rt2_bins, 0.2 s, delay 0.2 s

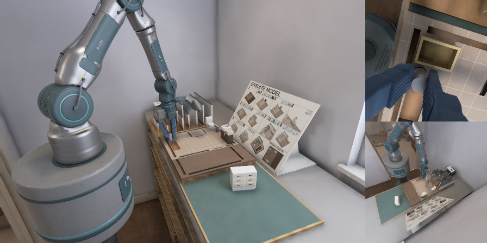R 347 291 66, 2 0 -100, 98 21 2, 17. Base. Camera 345 -672 562, 6 91 -41, 99 -9 -7

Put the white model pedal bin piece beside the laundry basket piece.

0 128 129 125 128 128 128 228 128 128 128
